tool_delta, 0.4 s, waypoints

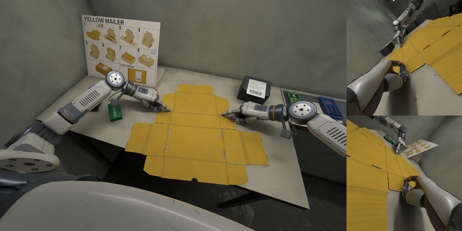R 286 498 357, -27 95 17, -80 -32 51, 0, tips 33 78 94, 28 110 121, 5 40 64, -10 38 59, -22 38 54. L -80 498 422, 32 95 -3, -95 32 7, 0, tips 32 -78 94, 28 -109 122, 5 -40 64, -10 -38 58, -22 -38 54. Head 18 52. Camera 1346, 0 79 62, 100 0 0

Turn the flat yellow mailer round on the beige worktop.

R511468488502498506500t501500501i500493502m500500500r500500500l500500501 L466492502499500500500t500500500i498504501m500500500r500500500l500500500
